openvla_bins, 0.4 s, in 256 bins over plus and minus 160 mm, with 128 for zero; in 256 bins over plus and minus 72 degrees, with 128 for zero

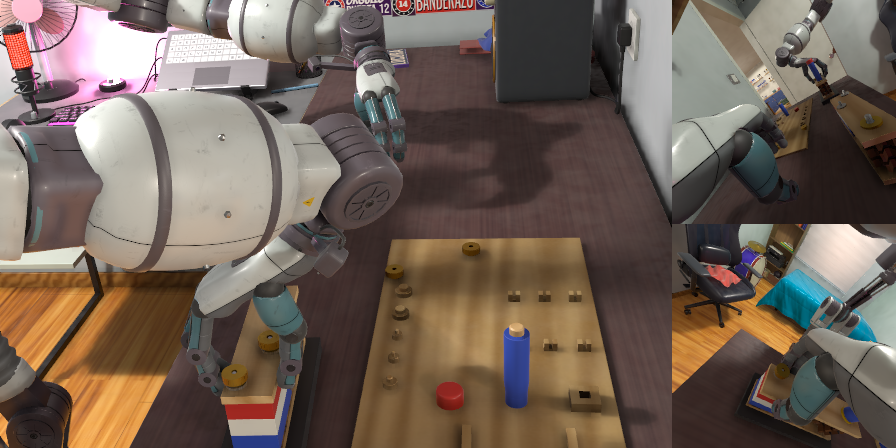R -87 158 859, 10 88 46, -98 1 19, 48, tips 20 26 153, 34 93 155, 9 95 155. L 82 -120 1377, 17 98 4, -13 -2 99, 60, tips 21 -18 153, 30 -98 154, 6 -99 154. Base. Camera 634, -10 -88 -46

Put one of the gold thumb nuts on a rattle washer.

126 133 118 129 133 131 72 130 128 129 128 128 128 128 128 128 128 128 128 128 128 128 129 128 128 128 128 128 128 128 128 128 128 128 128
